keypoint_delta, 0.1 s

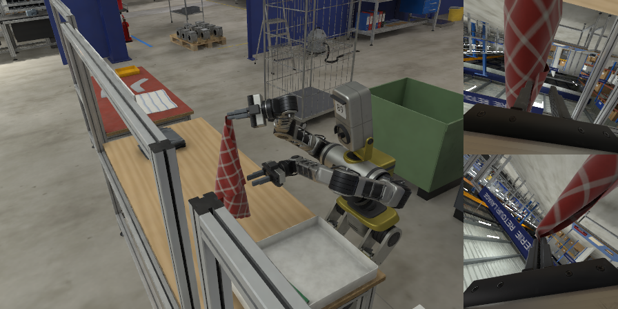R -36 548 1193, -97 20 15, 8 82 -56, 2. L 32 834 1194, -91 5 -41, 42 0 -91, 34. Base. Camera 1977, -3 51 86, 100 6 0

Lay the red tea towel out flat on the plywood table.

R500500500501503497500496503 L489501494500500501500500501 B500500500
